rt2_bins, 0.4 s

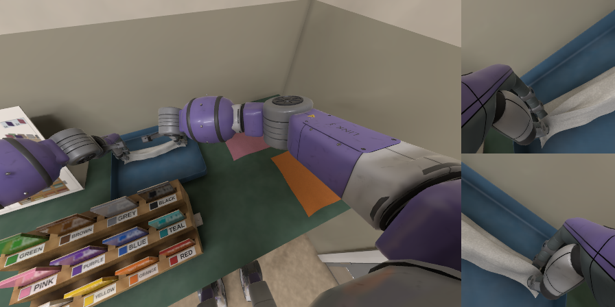R 585 83 58, 3 0 -100, 99 13 3, 2, tips 16 38 123, 21 54 125, 4 55 124, -13 50 122. L 563 281 58, 3 1 -100, -99 -14 -3, 3, tips 15 -37 124, 21 -55 125, 4 -55 125, -13 -50 122. Base. Head -15 55. Camera 141 -19 541, 56 -15 -82, -26 -97 0

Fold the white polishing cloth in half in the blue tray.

0 126 128 124 128 128 128 255 128 128 128 128 128 128 128 128 128 128 128 128 126 128 123 128 128 128 255 128 128 128 128 128 128 128 128 128 128 128 128 128 128 128 128 128
